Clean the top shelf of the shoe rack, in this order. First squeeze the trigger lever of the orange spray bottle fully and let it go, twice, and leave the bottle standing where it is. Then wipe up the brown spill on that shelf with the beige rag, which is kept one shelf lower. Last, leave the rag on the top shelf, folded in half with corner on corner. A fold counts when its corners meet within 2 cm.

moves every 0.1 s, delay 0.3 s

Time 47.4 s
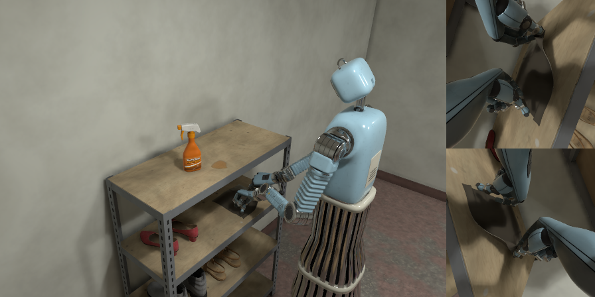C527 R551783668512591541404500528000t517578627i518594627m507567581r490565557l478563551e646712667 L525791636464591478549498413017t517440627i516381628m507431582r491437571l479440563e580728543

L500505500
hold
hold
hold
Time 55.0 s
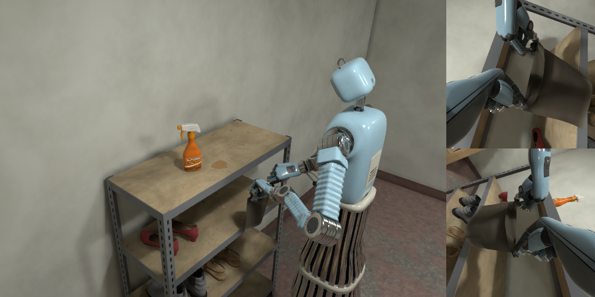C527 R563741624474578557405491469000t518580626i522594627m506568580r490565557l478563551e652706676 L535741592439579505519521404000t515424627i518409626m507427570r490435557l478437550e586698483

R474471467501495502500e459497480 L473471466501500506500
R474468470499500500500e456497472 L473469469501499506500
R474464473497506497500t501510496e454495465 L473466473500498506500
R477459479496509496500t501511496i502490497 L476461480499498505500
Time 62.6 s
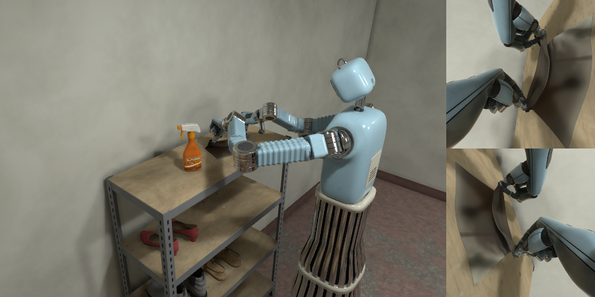C527 R528693665520589541411499546000t517579626i518593628m506563578r490565557l478563550e609686666 L492692641453588493515500401000t515424627i519410627m507426568r491435557l478437550e523656533

Rt500517493i502484494 Lt503482494i503514495r499500499
Rt500512495i501489496l500500499 Lt502487495i502510497m500503499
Rt500512496 Lt502487496i502509498
Rl501500500 Li502509497
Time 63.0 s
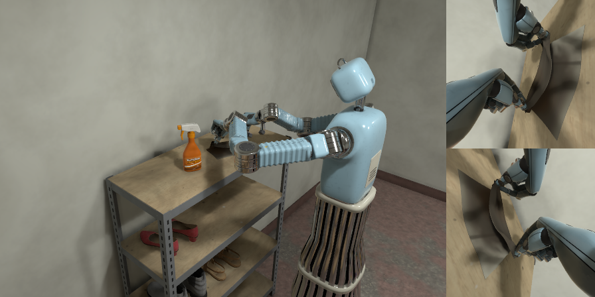C527 R529693663522589540413500548000t517579626i519593628m506564577r490565557l478563550e608685665 L493692640455589493515500401000t515424627i519410627m507426568r490435557l478437550e523655531

Rm502499496 Lm501503499
Rm501499495 Lr500500501
hold
R503500497499499499500 L502501496499500499500
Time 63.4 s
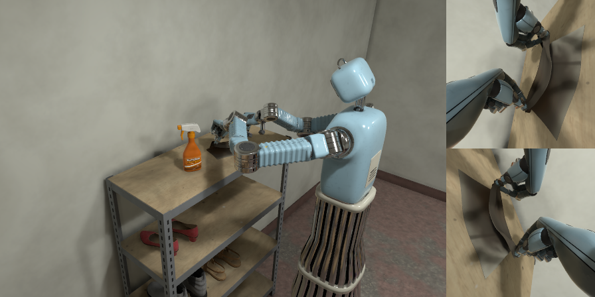C527 R529693663522589540413500548000t517579627i518593628m506564577r490565557l478563550e608685665 L493692640455589493515500401000t515425627i520410627m506427568r490435557l478437550e523655531

R508503490498496498500 L506504488497501498500
R512505484497493497500 L510506480494501498500
R514506481497492496500 L512506477493501498500t502485495i501510496e504489484
R514507482497493496500t500514495i502487496 L511507478494502497500t502484494i501512495e504488486
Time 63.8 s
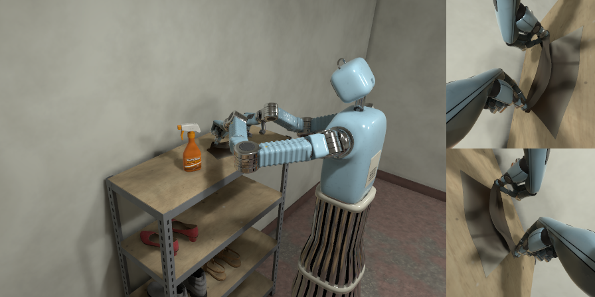C527 R530693662522589539412501547000t517579627i518593628m506564577r490565557l478563550e608685665 L494693639456589492515499401000t515425627i520410627m506427568r490435557l478437550e523655531

R512509483496493497500 L509509482494502497500t502482494i502514495
R509511488497494497500 L506511487495501498500t502481493i503516494
R504510496t501516494i503485495m501499495 L502511495t503479492i504518493
R500511501 L500512500
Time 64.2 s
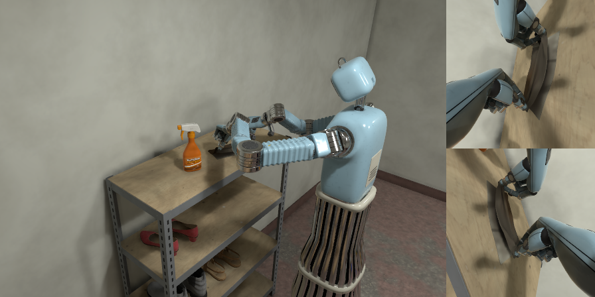C527 R536697653522590537407509535000t517579627i518593628m506564577r490565557l478563550e611690665 L499697628459590484512488401000t515424627i518410627m507427568r490435557l478437550e525650524

R499511502 L499510502t502484494i502512495m501503499r500500499
R499509502t500517493i502483494m501499495 L499508502t502487495i502509497
Lt502487496
Rt499512495i501488496
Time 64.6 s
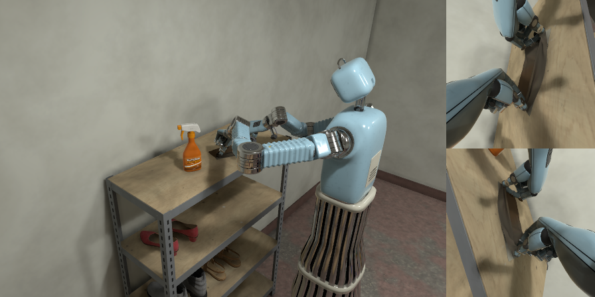C527 R537702652523590537406510533000t518579626i520593628m507565576r490565557l478563550e613693665 L500702627459590482512486402000t515424627i519410627m507426568r490435557l478437550e525652523

Rt500512496i502489497m501499496 Lm500503499r500500501
hold
R502500499 L500500499
R504499496 L501499496
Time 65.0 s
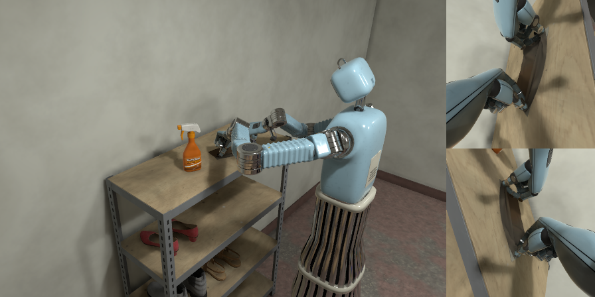C527 R537703653523590537406510533000t517579627i518593628m506563576r490565557l478563550e613693665 L499703627459590482512486402000t516424627i520410627m507426568r490435557l478437550e525653524

R504499495 L501499495
R503499497 Lt502486495i501510496
Lt501484495i501512496
Rt500514495i502487496 Lt502483494i502514495
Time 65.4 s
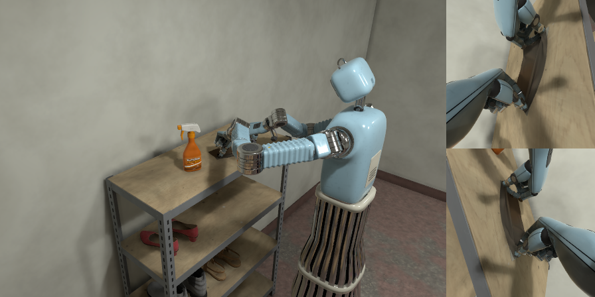C527 R538702651523590537406510533000t517579627i518594628m506564576r490565557l478563550e613693664 L500702626459590482512486402000t515424627i520410627m506427568r490435557l478437550e526652522

Rt500516494i502485495 Lt502481493i503516494
Rt500515494m501499497r500500501l500500501 Lm501503500l500500501
Rt500508497i501494497m501500499r501498503l501498503 Lt502489496i501506497m501502500r500500502l501501503
Rt499496500i499510499m501503503r501499505l501499504 Lt501502500i499488500m501503506r500501505l502502507
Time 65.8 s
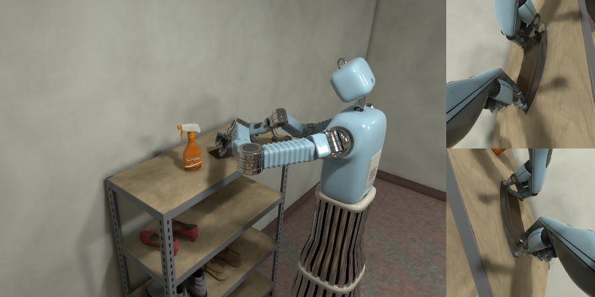C527 R538702651523590537406510533000t517579626i518593628m506564576r490565557l478563550e613693664 L500702626460590482512486402000t515424627i518410627m506426567r490435557l478437550e526652522

Rt499487501i498519500m501503503r500499508l502499510 Lt502508500i498479500m501505509r500501512l502503508
Rt498487501i499520500 Lt501513500i498476501m500503508r500501510l501500508
Rt496486502i499512500m501504501 Lt499515500i499486500m500501505
Ri500504500m500502501r500500503l501500502 Lt499508501m500500506r500500503l501500502
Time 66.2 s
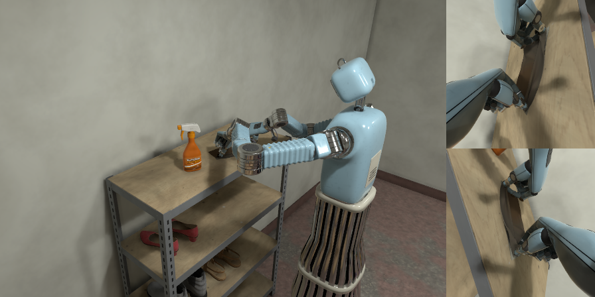C527 R538702651523590537406510533000t520579626i517603627m506563579r491563563l479561556e613693664 L499702626459590482512486402000t517425627i518399627m507429572r491437564l479440557e526652522

Rt499497500m500502502l501500502 Lt500501500i499500500r500500502l501500502
Rt500498499i500499500m500502501r500500503 Lt500496499i500501500l501500501
Rt500504498r500500503
Rt499502499 Lt499497499m500502500
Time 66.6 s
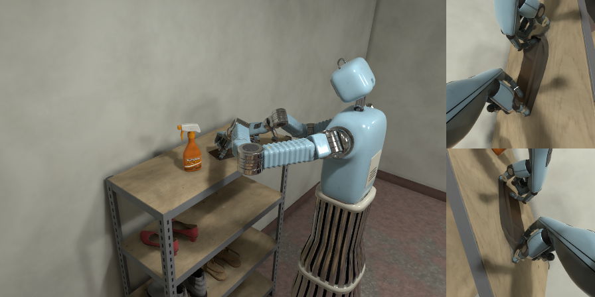C527 R538702651523590537406510533013t516562629i516615627m507569581r490563568l479560562e613693664 L499702626459590482512486402016t516440629i516385627m507430581r491437571l479440562e526652522

Rr500500502 Lt499499499
hold
Lt499501500i500502500
Lt499498500i500505500m500502498r500500498l500500498
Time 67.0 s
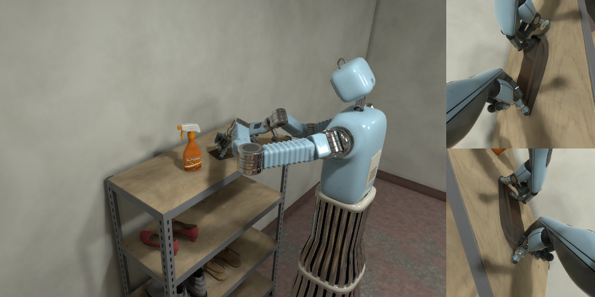C527 R538702651523590537406510533012t517563627i516614627m507570582r490563571l479560563e613693664 L500702626459590482512486402013t517438628i516386627m507429582r491437571l480440563e526652522

Lt499501500i499500500m500501500r499500500l501500500
Lt499498500i500502500m500501499r499500500l501500500
Lt499498499i500497500m500501500r500500501
hold
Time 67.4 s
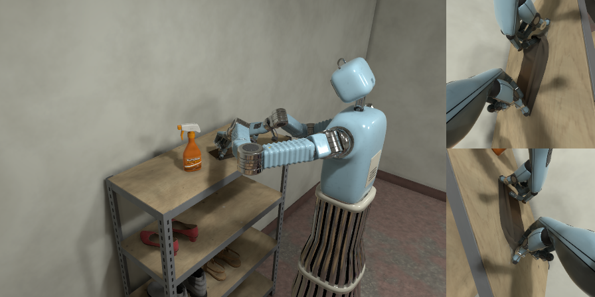C527 R538702651523590537406510533013t517563627i516614627m507570582r490564571l479560563e613693664 L500702626459590482512486402012t517438628i516389627m507430581r491437570l479440562e526652522

R500498500 L501498500
R500490500 L501490501
R499481502 L499481502
R496475506 L496475506
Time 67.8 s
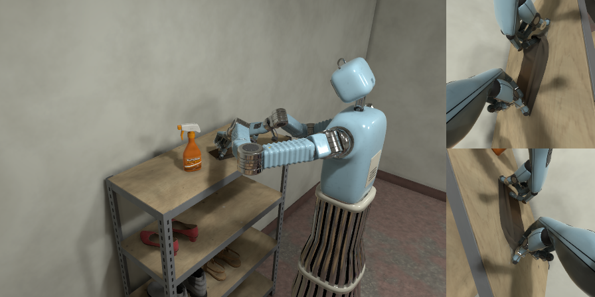C527 R538702651523590537406510533013t517563627i516614627m507570582r490564571l479560563e613693664 L500702626459590482512486402013t517437627i516386627m507430581r491437571l480440562e526652522

R494473511 L493473510
R493475512 L493475512
R494480510 L494480510
R497489505 L497489505
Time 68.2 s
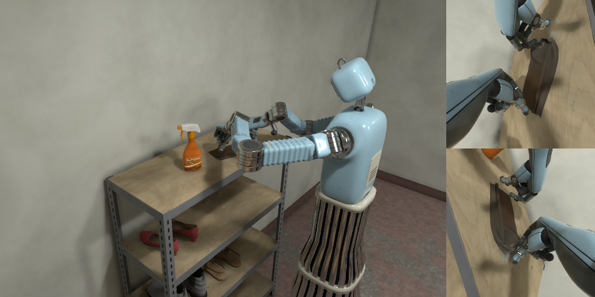C527 R536694653523590537406510532013t517563627i516614627m507570582r490564571l479560563e610689665 L498694628459590482512486402012t517437627i516386627m507430581r491437571l480440562e525649524

hold
hold
hold
R499504500501500504500t499492500i500508500 L501503499504500501500t499507501i500493500
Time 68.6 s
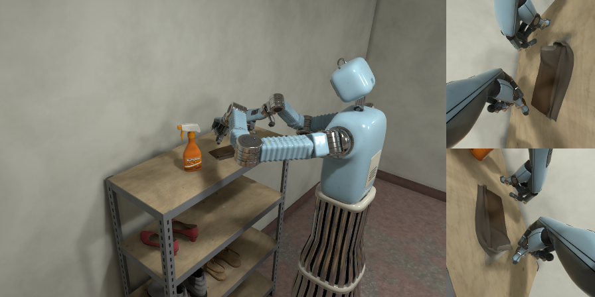C527 R534687656523590537406511533013t517563627i516614627m507570582r490564571l479560563e607683666 L496687631460590482512486402012t517437627i516386627m507430581r491437571l480440562e524647528

R499507499502500507500t499488500i500513500 L502506497508499501500t499513501i500487500
R499508497503501509500 L503508495510499501500
R499508497504501509500 L503508495510499501500
R499509499503500509500 L503508496510499502500
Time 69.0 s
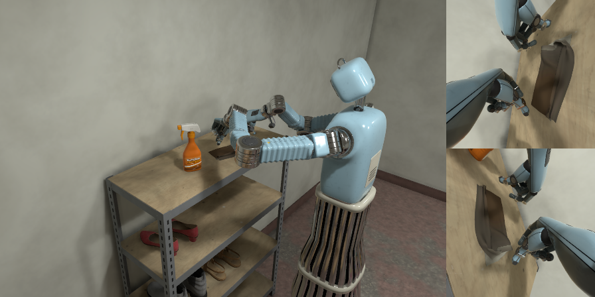C527 R534689656518591538406505533022t517557628i516622628m507569582r490564571l479560563e609686666 L496688631459590487512492401021t517443628i516379627m506431582r491437571l480440562e525648525

R498508499503500509500 L503508497510500502500t500501500
R499508499503500508500 L503508497510500501500
R499509498503500508500e511509503 L503508496510499501500
R498509498503501509500 L503509496510499501500
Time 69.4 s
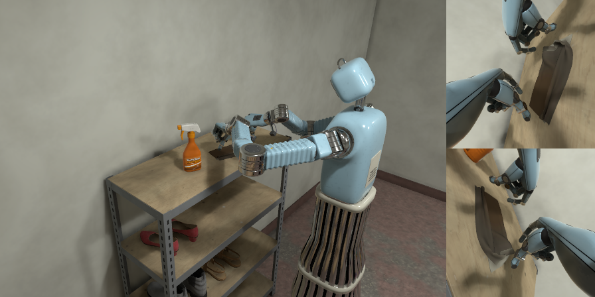C527 R532692656506590543406490534028t517553628i516627627m507569582r490564571l479560563e614692667 L497692630457590501513508401030t516449628i516373627m507431582r491437571l480440562e528652517

R498509498503501509500 L503510497509499501500
R499511499502500507500 L502511498507499501500
R500513500501500504500 L502513498506500501500
R500512500501500502500 L501512499
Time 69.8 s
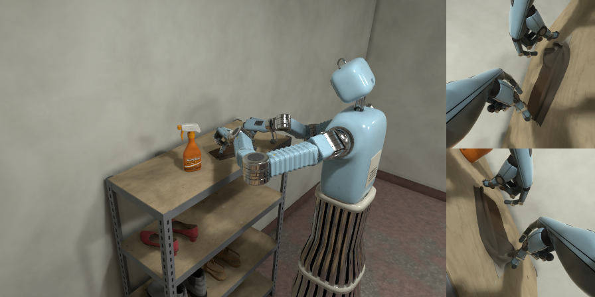C527 R531695655496588547408478534028t517553628i516627627m507569582r490564571l479560563e617695667 L498695629456589513514521403030t517449628i516373627m507431582r491437571l480440562e530656512

R500510500 L501511500
R501506500
L500502500
R504501500t500497500 L499502502
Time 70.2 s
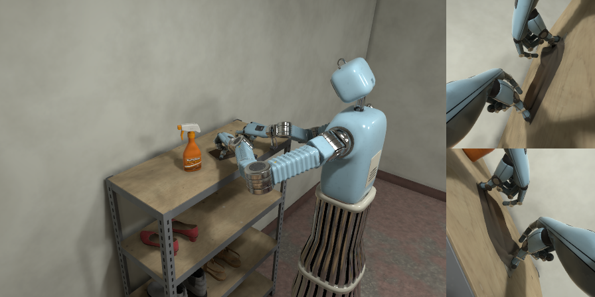C527 R530701655491587549410472533028t517553628i516627627m507569582r490564571l479560563e622699667 L499701628455587519514528405030t517449628i516373627m507431582r491437571l480440562e533664510

R507501498 L497502504
R508501498t499496500 L497502504
R508501498 L497501504
R508502498t500496500 L497501504
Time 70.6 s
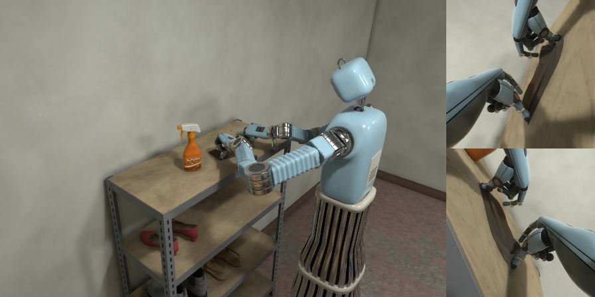C527 R532701654491587548410472533029t516553628i516627627m507569582r490564571l479560563e623700667 L499701629455587518514528405030t516449628i516373627m507431582r491437571l480440562e532665510

R508500498t500497500 L497500504
R506492499 L498492503
R502482501 L498481502
R496471505t499500500e487484505 L496471506e494479505
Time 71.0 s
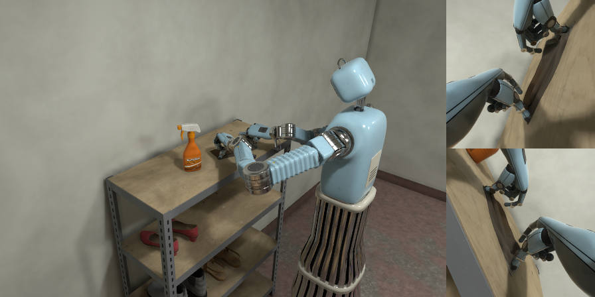C527 R535701653491587548410472533031t516550628i516627627m507569582r490564571l479560563e624701667 L497701631455587518514527405030t516449628i516373627m507431582r491437571l480440562e532665512

R493467509t500501500e485479507 L494467510e493478509
R493468512 L492468511e493482512
R494473511t500501500 L493473510e494485511
R496484506 L497484506
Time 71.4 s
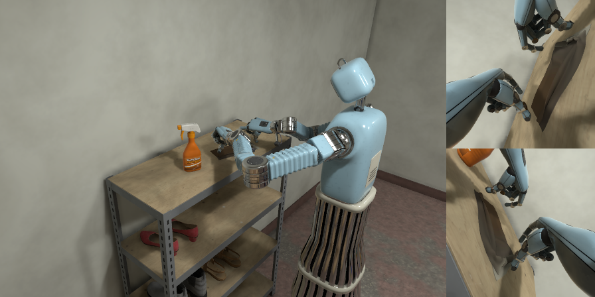C527 R534690655491587548410472533032t516549628i516627627m507569582r490564571l479560563e619695669 L496690633455587518514528405030t517449628i516373627m507431582r491437571l480440562e529658514

hold
hold
R501500500
hold
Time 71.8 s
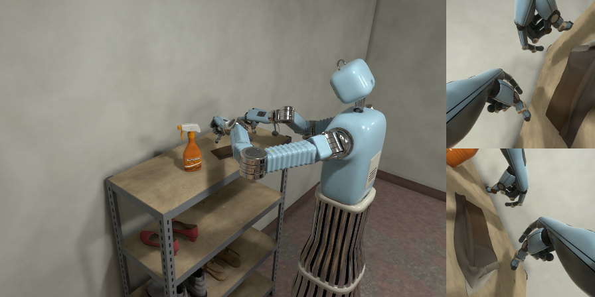C527 R532683658491587548410473533031t516550628i516627627m507569582r490564571l479560563e616691670 L494683636455587518514527405030t517449628i516373627m507431582r491437571l480440562e528653517

hold
hold
R501500500
hold
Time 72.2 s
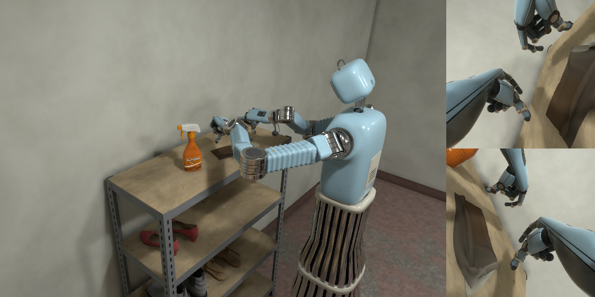C527 R532683658491587548410472533031t516550628i516627627m507569582r490564571l479560563e616691670 L494683636455587518514528405030t517449628i516373627m507431582r491437571l480440562e528654517

hold
hold
L500499500
hold
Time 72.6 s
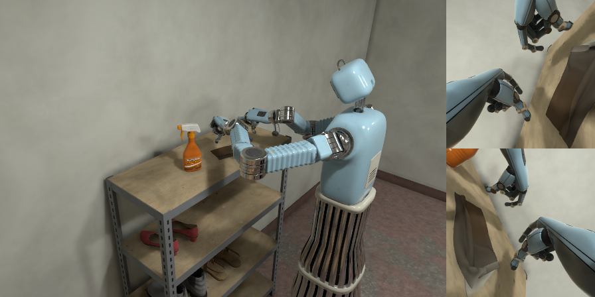C527 R532683658491587548410472533031t516550628i516627627m507569582r490564571l479560563e616691670 L494683636455587518514528405030t517449628i516373627m507431582r491437571l480440562e528654517

hold
hold
hold
hold
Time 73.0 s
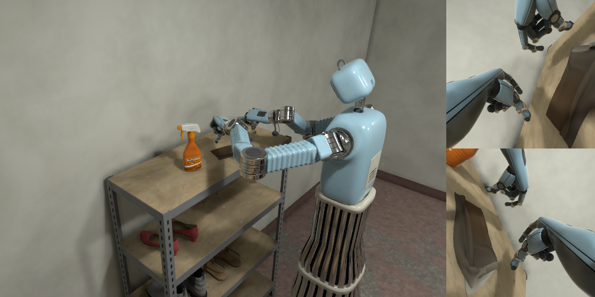C527 R532683658491587548410472533031t516550628i516627627m507569582r490564571l479560563e616691670 L493683636455587518514528405030t517449628i516373627m507431582r491437571l480440562e528654517

hold
hold
hold
hold
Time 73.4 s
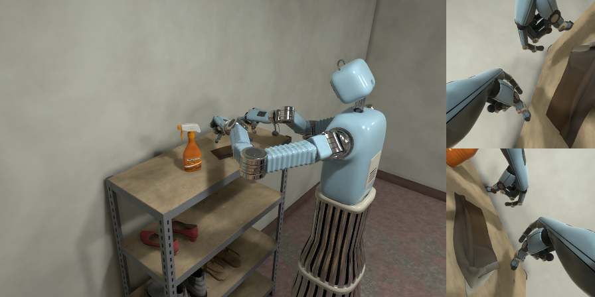C527 R532683658491587548410472533031t516550628i516627627m507569582r490564571l479560563e616691670 L493683636455587518514528405030t517449628i516373627m507431582r491437571l480440562e528654517

hold
hold
hold
hold
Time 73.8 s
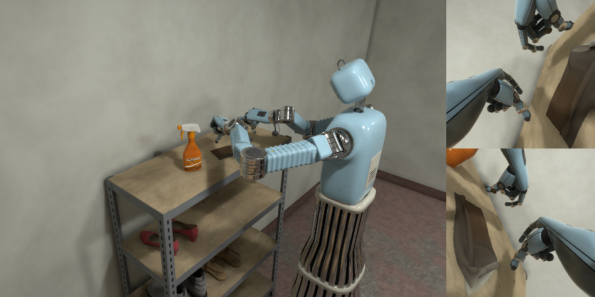C527 R532683658491587548410472533031t516550628i516627627m507569582r490564571l479560563e616691670 L493683636455587518514528405030t517449628i516373627m507431582r491437571l480440562e528654517

done
